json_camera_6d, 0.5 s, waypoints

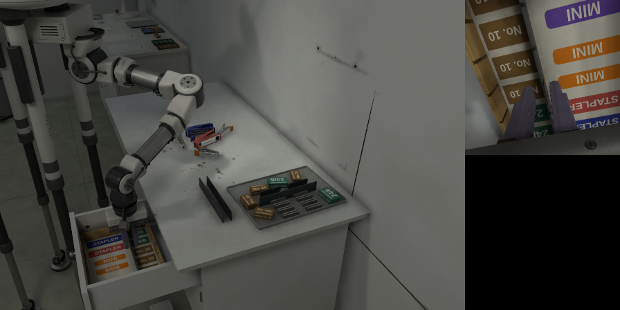R -304 263 1291, 1 87 50, -92 20 -33, 18. Base. Camera 942, 0 -86 -50
{"arm": {"position": [-0.304, 0.263, 1.291], "rotation": [0.390, 0.457, -0.799, -0.921, 0.201, -0.334], "gripper": 0.018}, "base": [0.000, 0.000, 0.000]}

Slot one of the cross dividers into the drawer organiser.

{"arm": {"position": [-0.277, 0.153, 1.230], "rotation": [0.390, 0.456, -0.800, -0.921, 0.201, -0.334], "gripper": 0.018}, "base": [0.000, 0.000, 0.000]}
